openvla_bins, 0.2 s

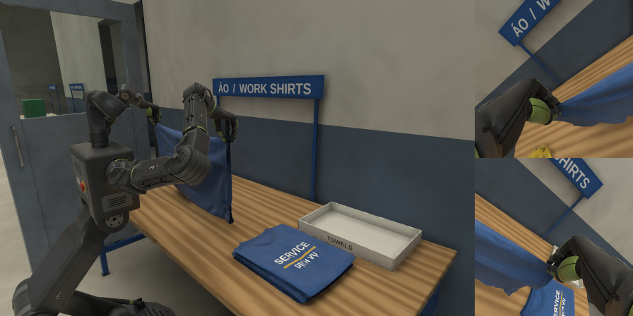R -39 -75 1106, 17 91 37, 75 -36 56, 0, tips 15 37 125, 22 51 126, 3 50 126, -13 47 122, -28 49 110. L -440 -190 1570, 17 92 36, -74 36 -56, 1, tips 15 -35 125, 21 -51 126, 3 -51 125, -13 -48 122, -27 -49 109. Base. Camera 619, -3 -96 -26

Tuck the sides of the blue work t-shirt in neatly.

125 128 125 128 128 128 0 128 128 128 128 128 128 128 128 128 128 128 128 128 128 128 125 128 126 128 128 128 0 128 128 128 128 128 128 128 128 128 128 128 128 128 128 128 128 128 128
